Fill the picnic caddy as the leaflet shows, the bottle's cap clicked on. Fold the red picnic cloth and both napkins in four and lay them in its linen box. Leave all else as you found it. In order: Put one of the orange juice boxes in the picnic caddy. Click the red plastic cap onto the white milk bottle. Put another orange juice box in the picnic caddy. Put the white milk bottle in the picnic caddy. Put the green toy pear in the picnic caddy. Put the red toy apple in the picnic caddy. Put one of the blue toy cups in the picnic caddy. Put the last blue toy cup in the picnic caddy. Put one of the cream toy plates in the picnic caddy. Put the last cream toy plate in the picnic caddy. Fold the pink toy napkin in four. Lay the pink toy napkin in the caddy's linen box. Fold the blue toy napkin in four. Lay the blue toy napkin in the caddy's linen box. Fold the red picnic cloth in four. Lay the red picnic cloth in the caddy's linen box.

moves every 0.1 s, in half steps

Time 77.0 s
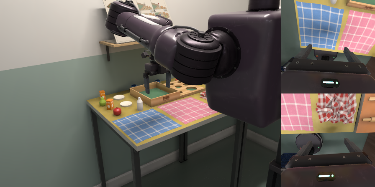C521 R618600535500600500583500556110e673505492 L514591504500600500583500556110e485507438

R500498496 L500498496
E508490
E529465
E556432
E578406
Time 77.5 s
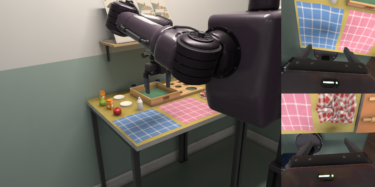C521 R618600535500600500583500556110e673505492 L514591504500600500583500556110e485507438

E586396
E577406
E553435
hold
hold
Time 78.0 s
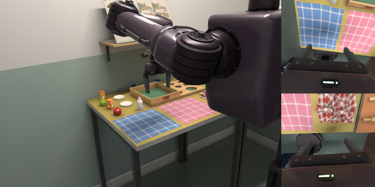C521 R618600535500600500583500556110e673505492 L514591504500600500583500556110e485507438

hold
hold
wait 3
E500512
E500539
E500572
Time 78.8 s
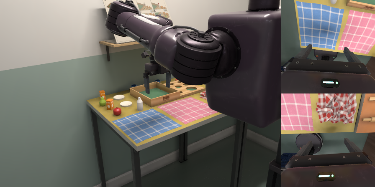C521 R618600535500600500583500556110e673505492 L514591504500600500583500556110e485507438

E500597
E500604
E500590
E500558
hold
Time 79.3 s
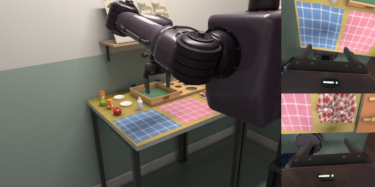C521 R618600535500600500583500556110e673505492 L514591504500600500583500556110e485507438

hold
hold
hold
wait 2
E500502
E500517
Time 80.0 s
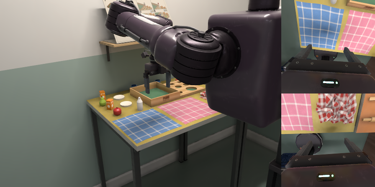C521 R618600535500600500583500556110e673505492 L514591504500600500583500556110e485507438

E500543
E500568
E500576
E500562
hold
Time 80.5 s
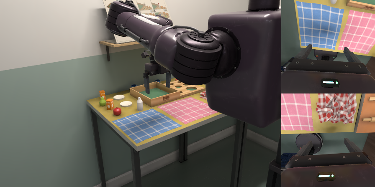C521 R618600535500600500583500556110e673505492 L514591504500600500583500556110e485507438

hold
hold
hold
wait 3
E509492
E533470
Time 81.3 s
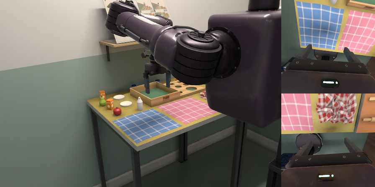C521 R618600535500600500583500556110e673505492 L514591504500600500583500556110e485507438

E563442
E585422
E588420
E568438
hold
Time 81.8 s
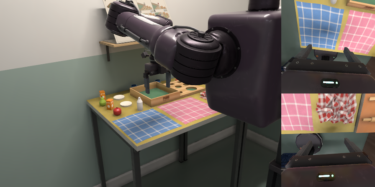C521 R618600535500600500583500556110e673505492 L514591504500600500583500556110e485507438

hold
hold
hold
hold
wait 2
R476490501505498503496 L472494474506506501497e475480471
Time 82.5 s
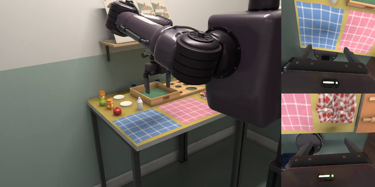C521 R618600535500600500583500556110e673505492 L514591504500600500583500556110e485507438

R451484506508496507492 L444490452511510501493e446470441
R443480505508496507500 L433488441511512501500e436482428
R441482506509496508488 L433490441511512501490e440492428
R442484507509496508500 L437490443511512501500e445496424
R445484508509496508496 L438488444511512504494e451500422
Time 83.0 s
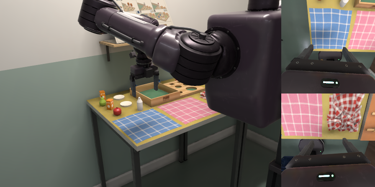C521 R605596537494600506581501559098e667500495 L499589491499600509588496547100e468502417

R445484508509496508500 L438488444511512504500e457502417
R445482508509496508496 L438488444511512501497e462504413
R442482507509494508500 L437488443511512501500e466508409
R442482507509494508496 L435488444511512501496e474514409
R443482509509496508500 L437490443510512503500e479520409
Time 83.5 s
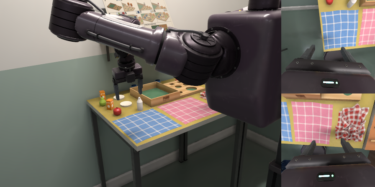C521 R587592540486598515578502563086e660496499 L480585475499598522594494535089e458503391

R443482509509496508496 L438488444510512503497e485524407
R445482508509496508500 L438488444510512503500e491528408
R445482508509496508496 L438490444512512503497e499534412
R444482506509496508500 L439488446512512503500
R444484506509496508496 L438488444510512503496
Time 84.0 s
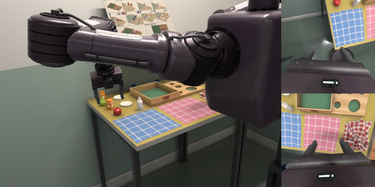C521 R571587543478595522575502566078e651492501 L463582460500595533597493522083e456513363

R443482509509496508500 L438488444510510503500
R445482511509496508496 L439488446511510501497
R446484509509496508500 L439488446512512503500
R445482508509496508496 L439488446511512504496
R445482508509494508500 L441488445510512503500
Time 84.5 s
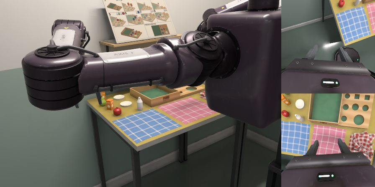C521 R557583546471591528573502568065e642489504 L447580446502591542599493512072e462526344

R446482509509494508495 L441486445510512503497
R446484509509496508500e471512515 L441488448511512504500
R446482509509496508496e472518517 L441488448511512504496
R446482509509496508500 L442486446510512503500
R446482509509496508496 L442486446511512501497
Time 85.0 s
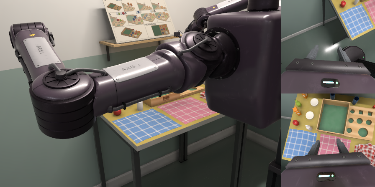C521 R539578548462586535569501572057e633491507 L428576429505585552600495498065e467533336

R446484509509496508500 L441488445511512501500
R448482508507496509496e467508510 L443488448511512504497e500486500
R461486505505496506500e477512510 L458488459508508504500
R475490504504498505500e482508506 L473492473504506502500
R482492504504498505500e485510507 L479492481504504502500e493484508
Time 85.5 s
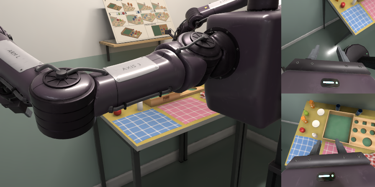C521 R526574550456581538567501575049e626492508 L414574417509581558599497488059e467532335

R482492504505498503500e486514508 L478492479504504502500e495478507
R482492504505498503496e486514508 L480494478504504502496e495480507
R484492502e487510506 L484494482503504500500e493484511
R487494500e487504503 L487496487503504500500e493488511
R491496502501498502500e488502501 L491498489e495490509
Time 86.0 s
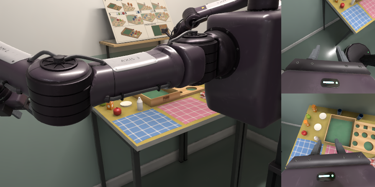C521 R521573551454579540566500575045e624494510 L409573412511579561599498484055e467527336

R491496502502498503500 L491494489501502502500e496492508
R493496501502500503500 L492496486501502502500e496492508
R493494501e490500500 L493496488503502500500e493490511
R491494502501500502500e490506503 L490496487503502500500e492488512
R491496502501498502500e491512505 L490498487503502500500e493490513
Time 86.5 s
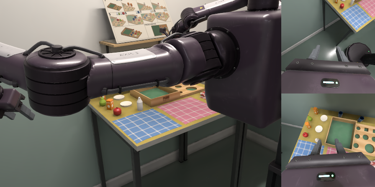C521 R518572552452577541565500576045e622495510 L405572409512577562598499482055e466523338

R491496502502498503500e491512505 L491498489503502500500e493492513
R494496499e491510505 L495498491501502502500e493496511
R500496500e492506503 Le495500507
hold
hold
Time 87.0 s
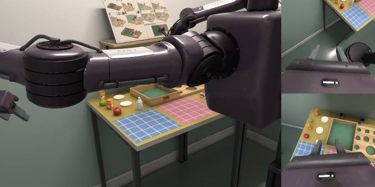C521 R516571552451576541564500577045e622496511 L402571407512576563598500481055e465521340

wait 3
R503498498
hold
hold
R504498499
hold
R510496503
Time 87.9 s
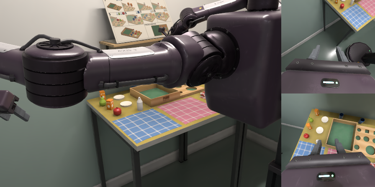C521 R516571552451576541564500577045e622496511 L402572407512577563598500481055e465521339

R516494508500502500500
R524492514500504500500
R533492520497504500500
R543490522497506500500e522492495
R552486527498508501500e529490492
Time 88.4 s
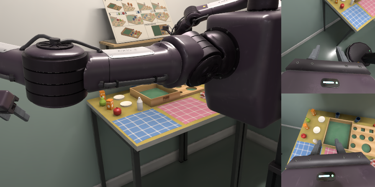C521 R523569557452577542567501574045e627495510 L402572407512577563598500481055e465521339

R558486528497508502500e537492491
R564486529494508502500e541496491
R572484530492508503500e547496488
R578488528491510505500e552498485
R581490522491510507500e556504484
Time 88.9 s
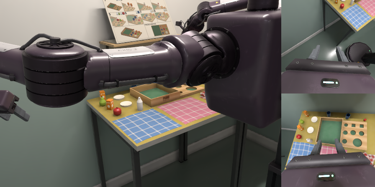C521 R539566564453578542572506569045e641494507 L402572407512577563598500481055e465521339

R582492517489510509500e561508480
R583494511486508511500e562514479
R581498502483508514500e565522476
R573502496482508516500e564526475
R565504492485506520500e560532473
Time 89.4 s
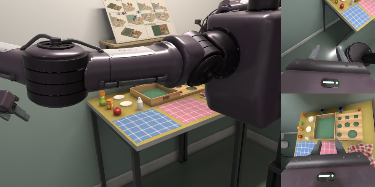C521 R561565567448578536576523561045e661499500 L403572407512577563598500481055e465521339

R557504491487506523500e560540470
R543502494491506527500e559554471
R529500495495506529500e553564473
R515500493498506532500e546572474
R497498490499506537500e537580476
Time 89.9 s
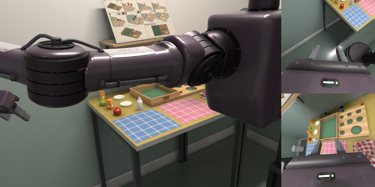C521 R572565566432566532570547553045e677516491 L403572407512577563598500481055e465521340

R482498486499506537500e524584481
R475502484498504532500e511580489
R477508487495504522500e502566496 Le497502502
R482516494494504512500e492550503
R483520498494504505500e486538511
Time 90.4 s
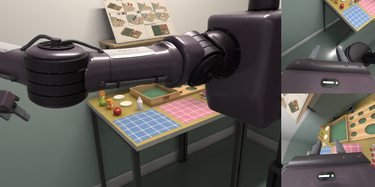C521 R566567563418545534557567548045e680536489 L403571407512577563598500481055e465522340

R483530495491502502500e481538515
R474524493492500499500e476538519
R466524489493498498500e472536522
R459520484495496497500e469530525
R454518480496494495500e465524527
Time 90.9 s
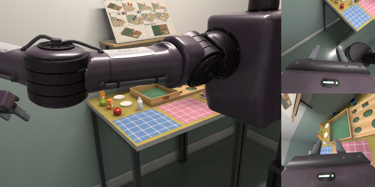C521 R557575561418549530557570543045e674545494 L403572407512577563598500481055e465522340

R450514478498492494500e461518531
R449512477499492493500e459512532
R447510475501490492500e458506533
R448508473503488490500e453502534
R450504473506488488500e453494534
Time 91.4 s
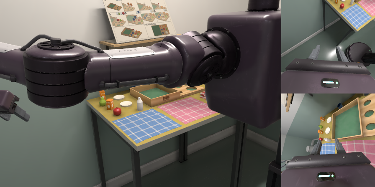C521 R541578554419555523558565549045e663548502 L403572407512577563598500481055e465522339

R453502473507488487500e455488533
R457500475509488485500e454484532
R463498479510490484500e452480530
R468498482510490484500e454470529
R473498485512490483500e459468525
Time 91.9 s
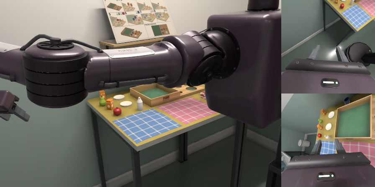C521 R529579548426564520561552560045e651542510 L403572407512577563598500481055e465522339

R479494489515490483500e459466522
R484494492515492483500e464466519
R490492497516494485500e468468515
R494492502516494485500e467462513
R495490504515496483500e470464514
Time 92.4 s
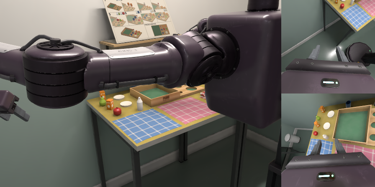C521 R524577547435572525562532571045e643532515 L403572407512577563598500481055e465522340

R501488507516496485500e471464505
R503488508514496486500e478464505
R506488511514498486500e474466505
R507488512514500489500e480472503
R507488512513500490500e481474502
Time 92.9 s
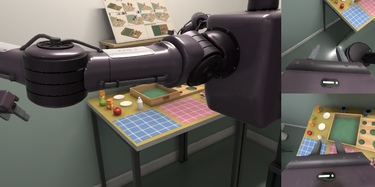C521 R524574550444576534564513576045e637523516 L402572407512577563598500481055e465521339

R509488511511500491500e483472501
R509488511509500493500e487478500
R506490508508500494500e487482500
R506492508506500495500
R507494505505500496500
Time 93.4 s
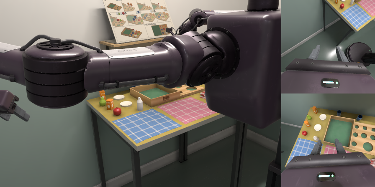C521 R525572553450577540564502577045e635517516 L402572407512577563598500481055e465522339

R507496502503500498500
hold
hold
hold
R502504499 L507504499
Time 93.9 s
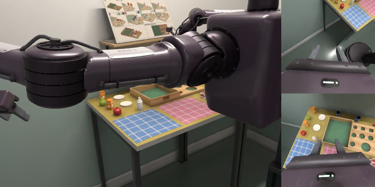C521 R526571553451577541564500577045e634517516 L402572407512577563598500481055e465522339

R502518499e493514501 L507516499e498520504
R503534500e493532501 L506532498e497540505
R503544500e496544501 L506546498e498544501
R502544499e496542501 L506546498e500538500
R503540498e496540501 L507540499e500538500
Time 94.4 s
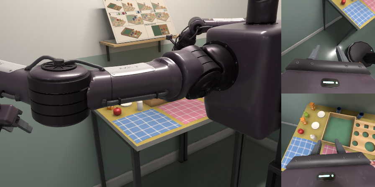C521 R526582553451577541564500577045e634525516 L402583407513577563598500481055e465530339

R504536499e496538501 L509534498e498540504
R504532499e496534501 L506530498e498536504
R503530500e494534499 L504532499e498536504
R503536500e493540501 L506540498e498544504
R502540499e494544502 L507540499e500548503
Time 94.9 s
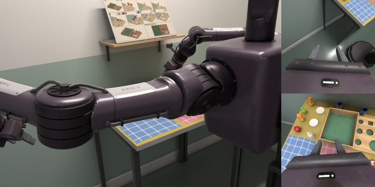C521 R526593553451577541564500577045e634535516 L403593407512577563598500481055e465540339

R502534499e494538502 L507532499e498546504
R504520499e494528499 L507518499e495538507
R504504499 Le495520507
hold
hold
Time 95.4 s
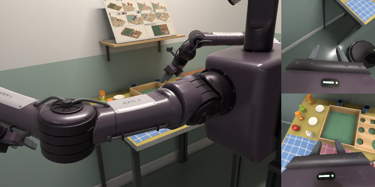C521 R526596553451577541564500577045e634541516 L403596407512577563598500481055e465547339

hold
hold
B500500496
B500500484
B500500466
B500500451
